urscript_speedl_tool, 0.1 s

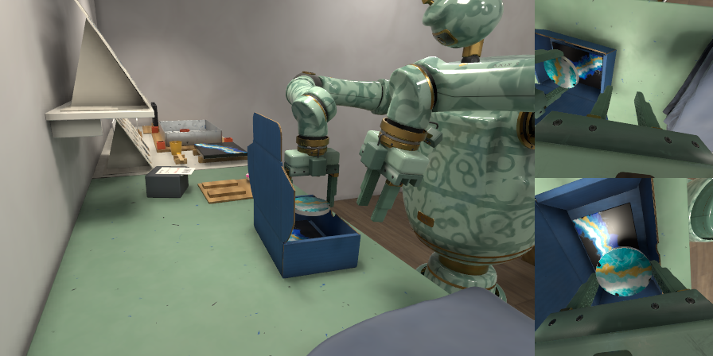R 100 279 702, 2 100 1, 97 -2 25, 88. L 185 220 542, -19 97 16, 25 20 -95, 40. Base. Camera 391, 1 30 95, 100 -2 0

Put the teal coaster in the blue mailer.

speedl(in_tool([-0.046, -0.003, 0.002, -0.02, -0.01, -0.11]), a=5) # right
rq_move(61) # right
speedl(in_tool([0.000, 0.000, 0.000, 0.00, 0.00, 0.00]), a=5) # left
rq_move(163) # left
set_base([0.000, 0.000, 0.00])
